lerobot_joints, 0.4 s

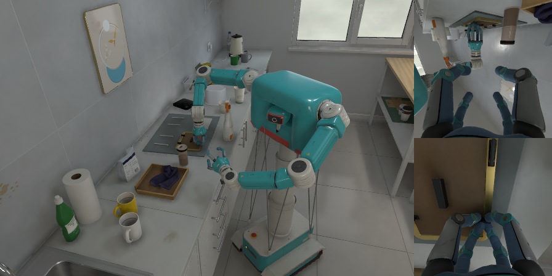R joints 57 80 -79 119 77 -67 -40, 362 -361 882, 0 0 -100, -7 100 0, 9, tips 0 -14 123, 14 0 122, 0 8 124, -4 0 120. L joints 63 31 -76 73 -2 48 22, 461 -50 1015, -18 -98 0, 70 -13 -71, 60, tips 0 37 123, 37 0 123, 0 -37 123, -37 0 123. Torso joints 497. Base. Camera 1083 966 1852, -43 -74 -53, -85 53 -5
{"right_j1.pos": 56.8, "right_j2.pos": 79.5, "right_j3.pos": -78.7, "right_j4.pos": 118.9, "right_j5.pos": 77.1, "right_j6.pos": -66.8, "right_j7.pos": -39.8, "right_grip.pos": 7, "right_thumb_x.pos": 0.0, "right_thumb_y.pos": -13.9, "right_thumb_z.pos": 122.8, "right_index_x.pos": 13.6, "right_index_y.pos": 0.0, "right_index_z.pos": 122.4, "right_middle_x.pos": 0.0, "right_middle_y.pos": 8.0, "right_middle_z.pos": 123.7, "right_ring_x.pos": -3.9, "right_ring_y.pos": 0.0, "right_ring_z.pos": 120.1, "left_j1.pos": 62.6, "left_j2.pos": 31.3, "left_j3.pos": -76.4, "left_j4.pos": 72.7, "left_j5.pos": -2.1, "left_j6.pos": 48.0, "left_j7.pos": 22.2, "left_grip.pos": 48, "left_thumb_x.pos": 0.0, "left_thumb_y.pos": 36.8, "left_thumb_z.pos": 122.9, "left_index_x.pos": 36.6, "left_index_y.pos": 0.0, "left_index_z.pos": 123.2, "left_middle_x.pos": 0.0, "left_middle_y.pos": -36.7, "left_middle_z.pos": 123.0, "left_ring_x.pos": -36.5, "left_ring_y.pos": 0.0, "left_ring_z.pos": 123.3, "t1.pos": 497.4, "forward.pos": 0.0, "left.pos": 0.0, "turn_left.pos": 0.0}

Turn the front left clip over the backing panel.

{"right_j1.pos": 57.2, "right_j2.pos": 81.1, "right_j3.pos": -78.2, "right_j4.pos": 120.3, "right_j5.pos": 78.0, "right_j6.pos": -67.3, "right_j7.pos": -40.1, "right_grip.pos": 0, "right_thumb_x.pos": 0.0, "right_thumb_y.pos": -8.0, "right_thumb_z.pos": 117.7, "right_index_x.pos": 3.6, "right_index_y.pos": 0.0, "right_index_z.pos": 115.4, "right_middle_x.pos": 0.0, "right_middle_y.pos": 1.0, "right_middle_z.pos": 114.7, "right_ring_x.pos": -1.9, "right_ring_y.pos": 0.0, "right_ring_z.pos": 116.0, "left_j1.pos": 62.5, "left_j2.pos": 31.4, "left_j3.pos": -76.4, "left_j4.pos": 72.9, "left_j5.pos": -2.1, "left_j6.pos": 47.9, "left_j7.pos": 22.2, "left_grip.pos": 48, "left_thumb_x.pos": 0.0, "left_thumb_y.pos": 36.9, "left_thumb_z.pos": 122.7, "left_index_x.pos": 36.8, "left_index_y.pos": 0.0, "left_index_z.pos": 122.9, "left_middle_x.pos": 0.0, "left_middle_y.pos": -37.1, "left_middle_z.pos": 123.0, "left_ring_x.pos": -37.0, "left_ring_y.pos": 0.0, "left_ring_z.pos": 122.9, "t1.pos": 497.4, "forward.pos": -0.1, "left.pos": 0.0, "turn_left.pos": 0.0}
